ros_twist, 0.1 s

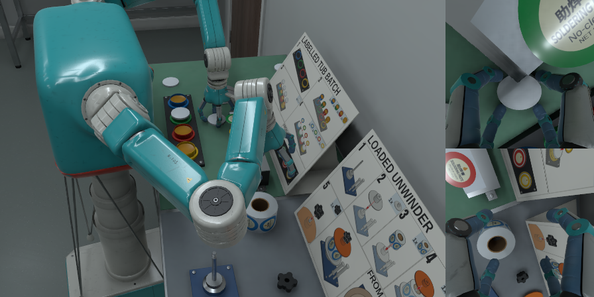R 384 -346 154, 31 -5 -95, 29 -95 14, 93, tips 0 -53 123, 53 0 123, 0 53 123, -53 0 123. L 365 47 12, -1 0 -100, -17 -99 0, 60, tips 0 36 123, 38 0 123, 0 -37 123, -36 0 123. Base. Camera -4 -1045 883, 26 71 -66, 95 -33 2

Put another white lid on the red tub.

right_twist: {linear: {x: 0.000, y: 0.000, z: 0.000}, angular: {x: 0.00, y: 0.00, z: 0.00}}
right_gripper: {position: 0.093}
right_thumb: {thumb_x: 0.000, thumb_y: 0.000, thumb_z: 0.000}
right_index: {index_x: 0.000, index_y: 0.000, index_z: 0.000}
right_middle: {middle_x: 0.000, middle_y: 0.000, middle_z: 0.000}
right_ring: {ring_x: 0.000, ring_y: 0.000, ring_z: 0.000}
left_twist: {linear: {x: 0.000, y: 0.000, z: 0.000}, angular: {x: 0.00, y: 0.00, z: 0.00}}
left_gripper: {position: 0.042}
left_thumb: {thumb_x: 0.000, thumb_y: 0.000, thumb_z: 0.000}
left_index: {index_x: 0.000, index_y: 0.000, index_z: 0.000}
left_middle: {middle_x: 0.000, middle_y: 0.000, middle_z: 0.000}
left_ring: {ring_x: 0.000, ring_y: 0.000, ring_z: 0.000}
cmd_vel: {linear: {x: 0.000, y: 0.000}, angular: {z: 0.00}}
